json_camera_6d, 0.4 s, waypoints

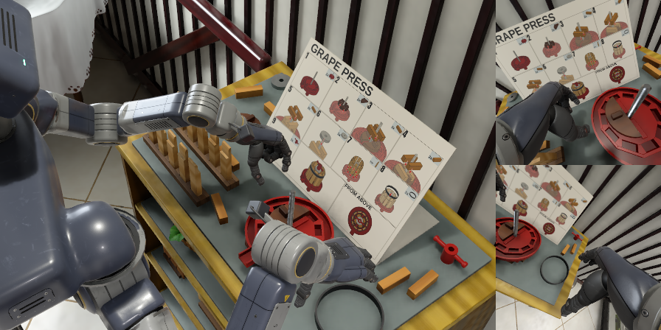R 132 193 1031, 0 66 75, 82 -42 38, 96, tips 15 -12 123, 21 106 124, 4 106 125, -13 107 122, -28 104 102. L 53 17 1343, 19 84 51, -82 42 -39, 31, tips 15 -15 124, 15 -79 125, 7 -44 74, -10 -40 66, -21 -39 59. Base. Camera 1143, 0 -66 -75
{"right": {"position": [0.132, 0.193, 1.031], "rotation": [-0.571, -0.615, 0.544, 0.821, -0.425, 0.381], "gripper": 0.096, "thumb": [0.015, -0.012, 0.123], "index": [0.021, 0.106, 0.124], "middle": [0.004, 0.106, 0.125], "ring": [-0.013, 0.107, 0.122], "little": [-0.028, 0.104, 0.102]}, "left": {"position": [0.053, 0.017, 1.343], "rotation": [0.540, 0.348, -0.767, -0.820, 0.424, -0.385], "gripper": 0.031, "thumb": [0.015, -0.015, 0.124], "index": [0.015, -0.079, 0.125], "middle": [0.007, -0.044, 0.074], "ring": [-0.010, -0.040, 0.066], "little": [-0.021, -0.039, 0.059]}, "base": [0.000, 0.000, 0.000]}

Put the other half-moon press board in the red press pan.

{"right": {"position": [0.133, 0.194, 1.031], "rotation": [-0.570, -0.615, 0.544, 0.821, -0.424, 0.382], "gripper": 0.096, "thumb": [0.015, -0.012, 0.123], "index": [0.021, 0.106, 0.124], "middle": [0.004, 0.106, 0.125], "ring": [-0.013, 0.107, 0.122], "little": [-0.028, 0.104, 0.102]}, "left": {"position": [0.027, -0.092, 1.446], "rotation": [0.585, 0.325, -0.743, -0.783, 0.467, -0.412], "gripper": 0.031, "thumb": [0.015, -0.015, 0.124], "index": [0.015, -0.079, 0.125], "middle": [0.007, -0.044, 0.074], "ring": [-0.010, -0.040, 0.066], "little": [-0.021, -0.039, 0.059]}, "base": [0.000, 0.000, 0.000]}
